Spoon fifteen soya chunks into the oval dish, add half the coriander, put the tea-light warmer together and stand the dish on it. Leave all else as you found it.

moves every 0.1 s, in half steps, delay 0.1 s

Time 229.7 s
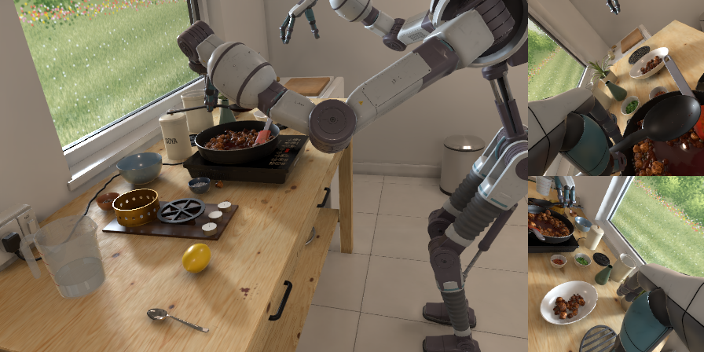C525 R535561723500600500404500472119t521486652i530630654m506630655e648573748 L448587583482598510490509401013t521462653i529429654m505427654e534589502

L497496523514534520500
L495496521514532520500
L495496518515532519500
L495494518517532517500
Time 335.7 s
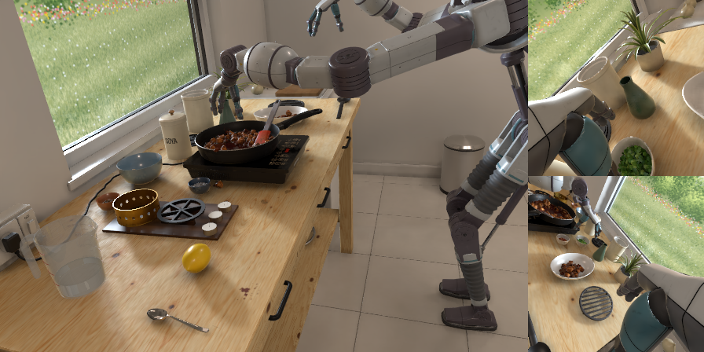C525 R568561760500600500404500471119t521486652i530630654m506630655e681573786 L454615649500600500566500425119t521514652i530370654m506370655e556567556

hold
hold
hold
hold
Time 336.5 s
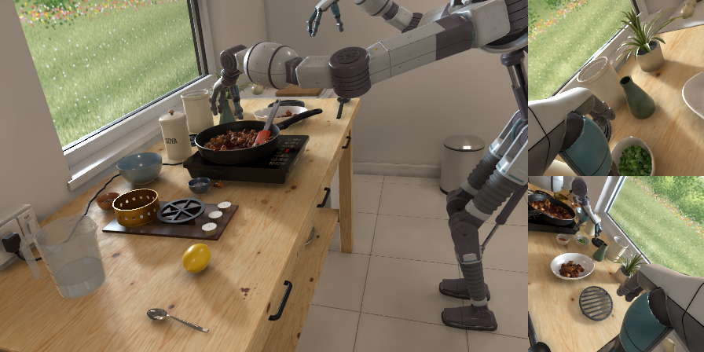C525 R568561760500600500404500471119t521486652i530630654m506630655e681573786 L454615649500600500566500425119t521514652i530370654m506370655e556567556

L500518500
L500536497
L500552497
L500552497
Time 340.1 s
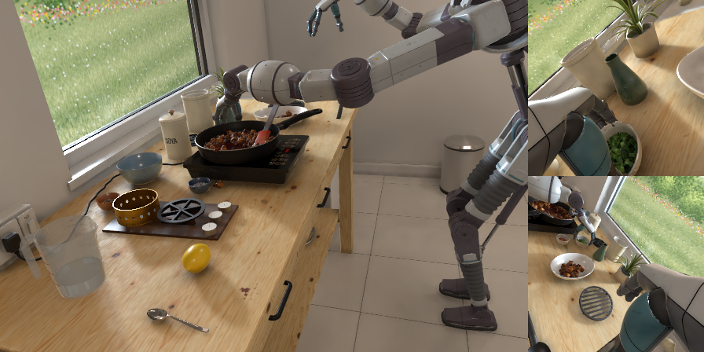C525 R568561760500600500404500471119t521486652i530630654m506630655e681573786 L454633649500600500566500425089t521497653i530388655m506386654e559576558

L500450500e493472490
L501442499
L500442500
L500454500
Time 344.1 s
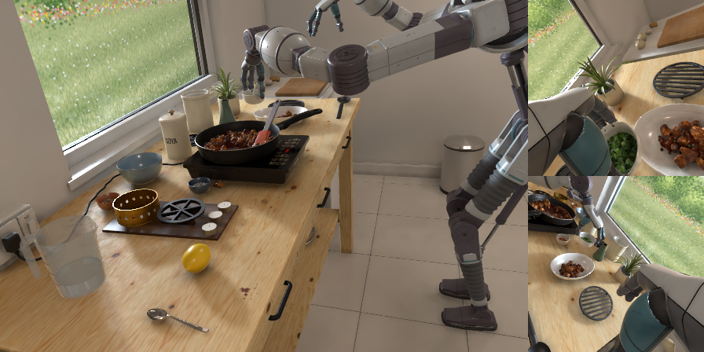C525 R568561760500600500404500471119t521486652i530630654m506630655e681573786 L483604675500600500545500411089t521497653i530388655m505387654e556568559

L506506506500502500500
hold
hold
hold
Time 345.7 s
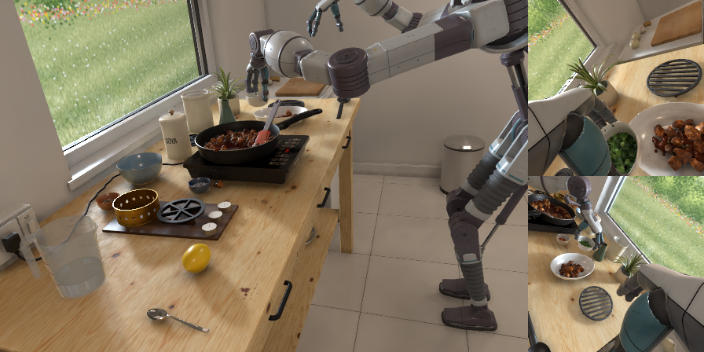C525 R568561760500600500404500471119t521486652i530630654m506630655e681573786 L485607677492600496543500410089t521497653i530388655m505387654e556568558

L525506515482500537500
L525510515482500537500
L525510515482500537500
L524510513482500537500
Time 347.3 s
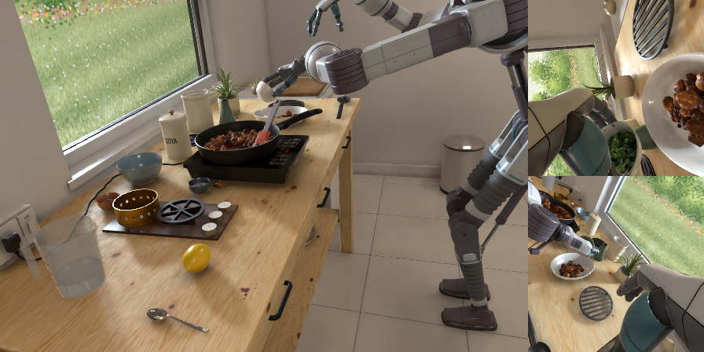C525 R568561760500600500404500471119t521486652i530630654m506630655e681573786 L496606683420547462543500410089t522497653i530388655m505387654e556569566

L508500503491500517500
L507498504491500517500
L507498504491500517500
L508500503491500517500e500496514
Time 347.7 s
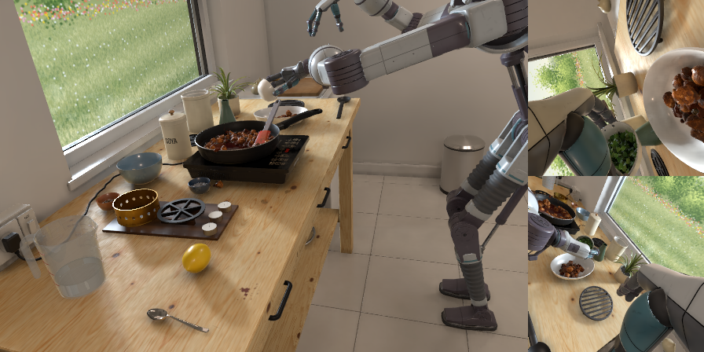C525 R568561760500600500404500471119t521486652i530630654m506630655e681573786 L497605684415534460543500410089t522497653i530388655m505387654e556569569

L508500503491500517500e500496514
L507498504491500517500e498498516
L508502503493500515500e501504516
L508502503493500515500e501504516
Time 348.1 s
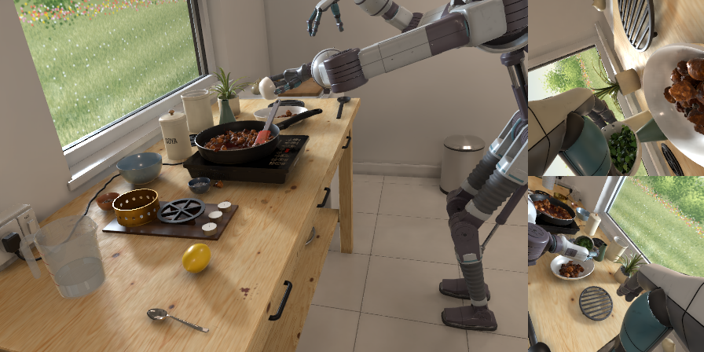C525 R568561760500600500404500471119t521486652i530630654m506630655e681573786 L499605684412522458543500410089t522497653i530388655m505387654e556569572

L507500504493500518500
L508504503491500517500
L507502504491500517500t499484501m501506500
L507500504491500517500
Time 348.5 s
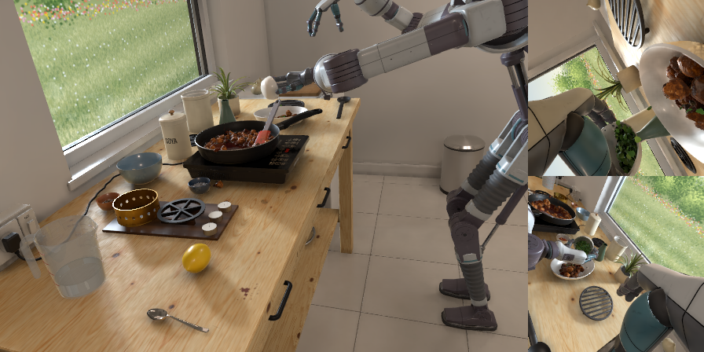C525 R568561760500600500404500471119t521486652i530630654m506630655e681573786 L500604685410509457543500410089t522497653i530388655m505387654e556570574

L508502503493500515500
L508500503494500514500
L504500501496500510500
hold
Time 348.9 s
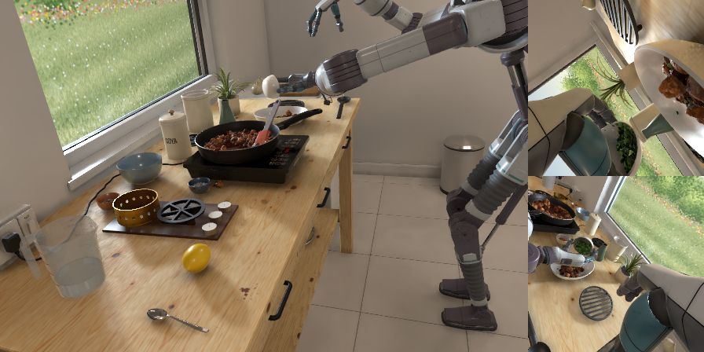C525 R568561760500600500404500471119t521486652i530630654m506630655e681573786 L502604686410497457543500410089t521497654i530388655m506386655e556571577

hold
hold
hold
hold
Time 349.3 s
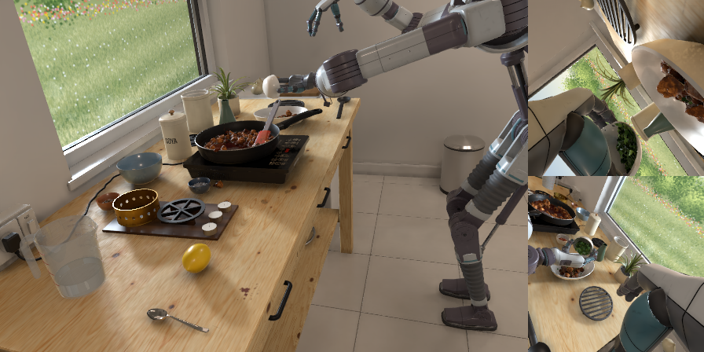C525 R568561760500600500404500471119t521486652i530630654m506630655e681573786 L502604686410496457543500410089t521497654i530388655m506386655e556571577

hold
hold
hold
hold
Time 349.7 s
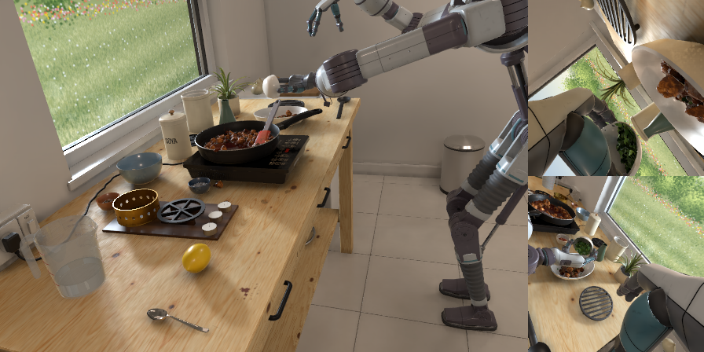C525 R568561760500600500404500471119t521486652i530630654m506630655e681573786 L502604686410496457543500410089t521497654i530388655m506386655e556571577

hold
hold
hold
hold
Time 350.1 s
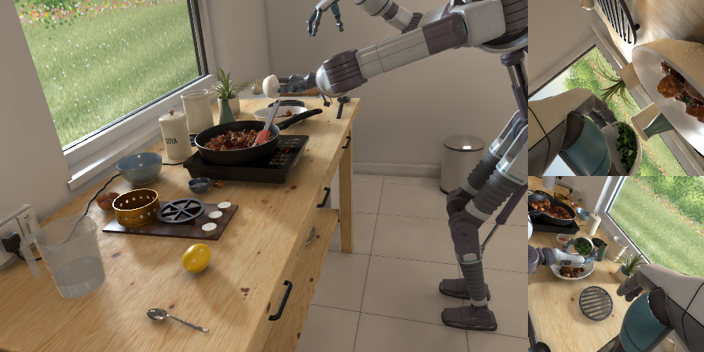C525 R568561760500600500404500471119t521486652i530630654m506630655e681573786 L502604686410496457543500410089t521497654i530388655m506386655e556571577

hold
hold
hold
hold
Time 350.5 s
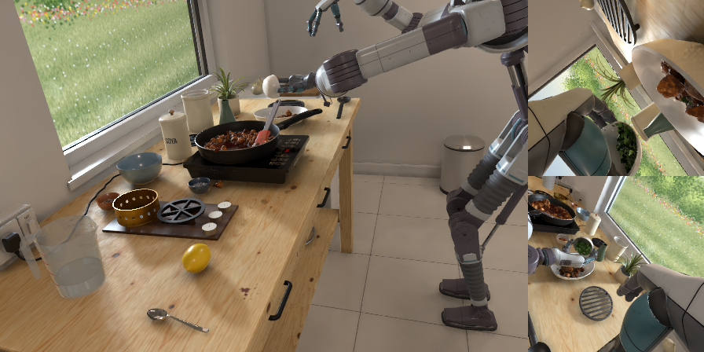C525 R568561760500600500404500471119t521486652i530630654m506630655e681573786 L502604686410496457543500410089t521497654i530388655m506386655e556571577

hold
hold
hold
hold
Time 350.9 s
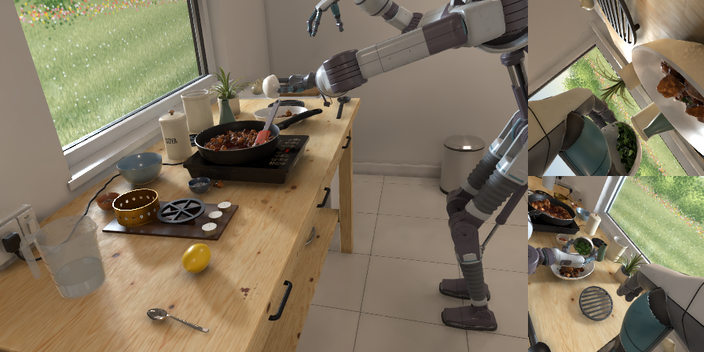C525 R568561760500600500404500471119t521486652i530630654m506630655e681573786 L502604686410496457543500410089t521497654i530388655m506386655e556571577

hold
hold
hold
hold
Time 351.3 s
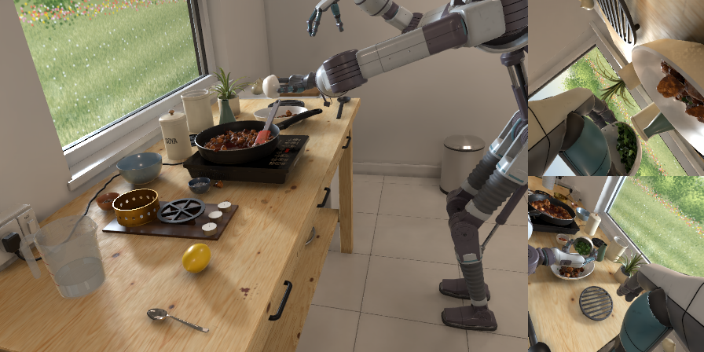C525 R568561760500600500404500471119t521486652i530630654m506630655e681573786 L502604686410496457543500410089t521497654i530388655m506386655e556571577

hold
hold
hold
hold
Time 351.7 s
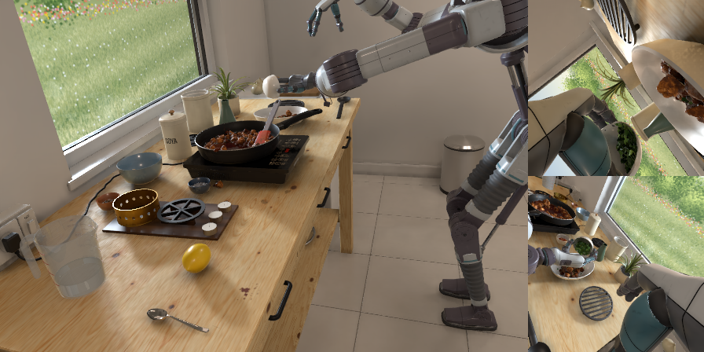C525 R568561760500600500404500471119t521486652i530630654m506630655e681573786 L502604686410496457543500410089t521497654i530388655m506386655e556571577

hold
hold
hold
hold
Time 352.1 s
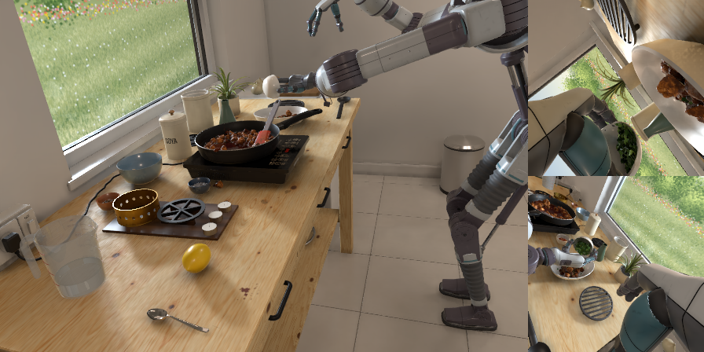C525 R568561760500600500404500471119t521486652i530630654m506630655e681573786 L502604686410496457543500410089t521497654i530388655m506386655e556571577

Lt501484501i500510501m500506500
hold
hold
hold
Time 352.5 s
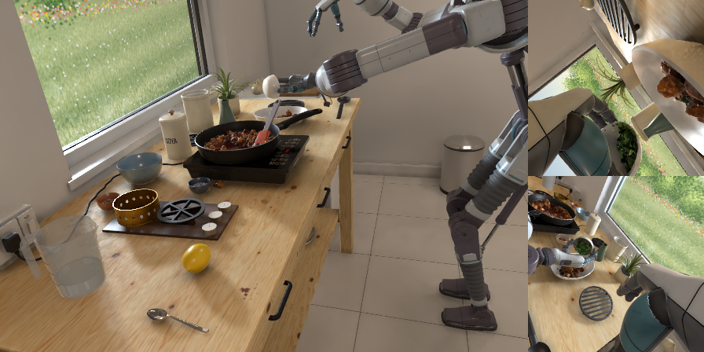C525 R568561760500600500404500471119t521486652i530630654m506630655e681573786 L502604686410496457543500410089t522497654i530388655m506386655e556571577

hold
hold
hold
hold
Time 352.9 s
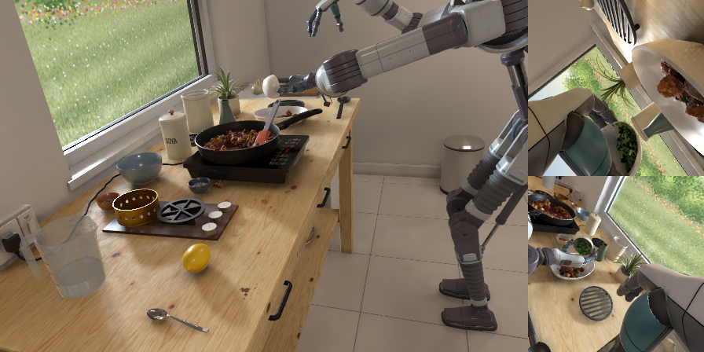C525 R568561760500600500404500471119t521486652i530630654m506630655e681573786 L502604686410496457543500410089t522496654i530388655m506386655e556571577

hold
hold
hold
hold
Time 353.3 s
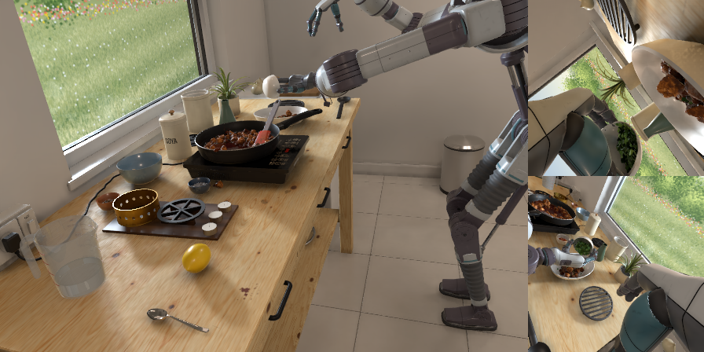C525 R568561760500600500404500471119t521486652i530630654m506630655e681573786 L502604686410496457543500410089t522496654i530388655m506386655e556571577

hold
hold
hold
hold
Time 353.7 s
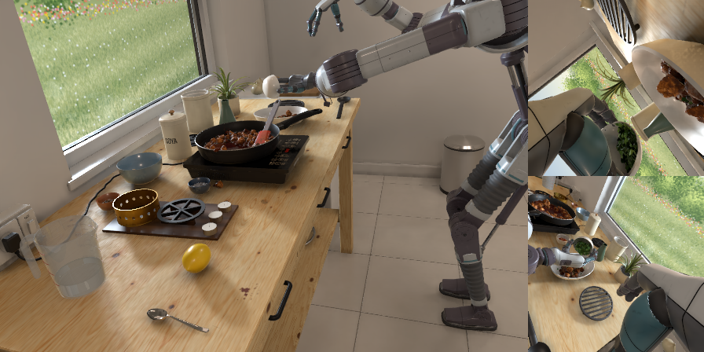C525 R568561760500600500404500471119t521486652i530630654m506630655e681573786 L502604686410496457543500410089t522496654i530388655m506386655e556571577

hold
hold
Lt499485500
hold
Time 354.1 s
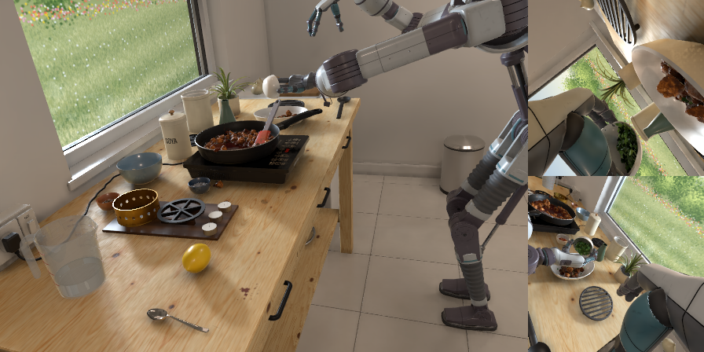C525 R568561760500600500404500471119t521486652i530630654m506630655e681573786 L502604686410496457543500410089t522496654i530388655m506386655e556571577

hold
hold
hold
hold
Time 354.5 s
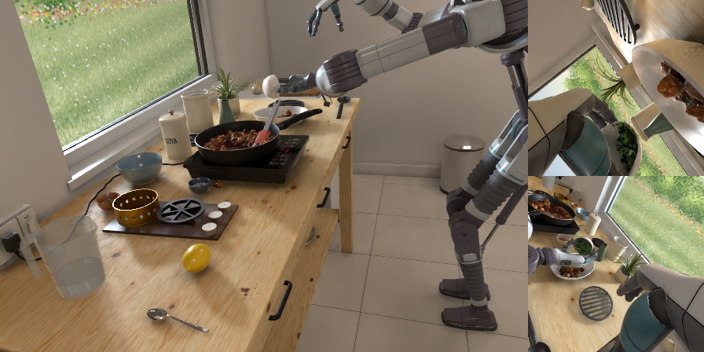C525 R568561760500600500404500471119t521486652i530630654m506630655e681573786 L502604686410496457543500410089t522497654i530388655m506386655e556571577

hold
hold
hold
hold
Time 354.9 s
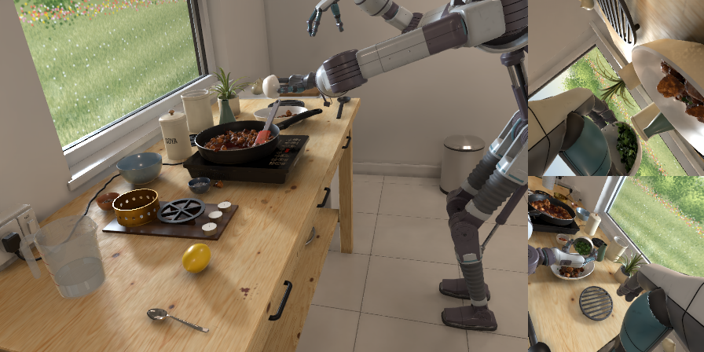C525 R568561760500600500404500471119t521486652i530630654m506630655e681573786 L502604686410496457543500410089t522497654i530388655m506386655e556571577

hold
hold
hold
L501500501499500504500
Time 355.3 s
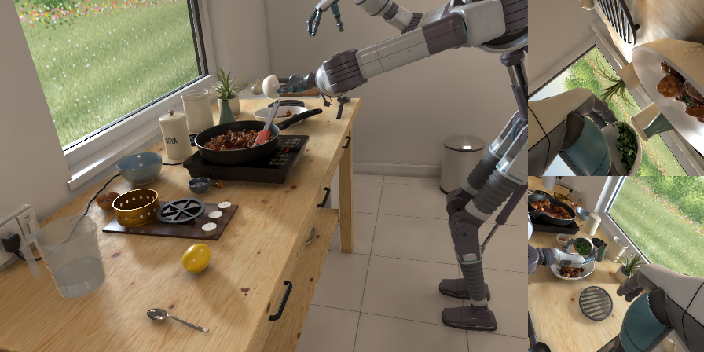C525 R568561760500600500404500471119t521486652i530630654m506630655e681573786 L502604686410496457543500410089t522497654i530388655m506386655e556571577

L503500503497500508500
L504502501496500510500
L504500501496500507500
L510500504e498496510
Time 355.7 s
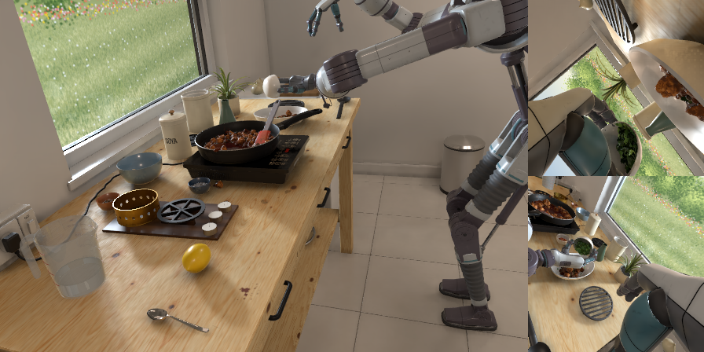C525 R568561760500600500404500471119t521486652i530630654m506630655e681573786 L502604686410491457543500410089t522497654i530388655m506386655e556572578

L511500506
L496500499
L482500490
L493498496
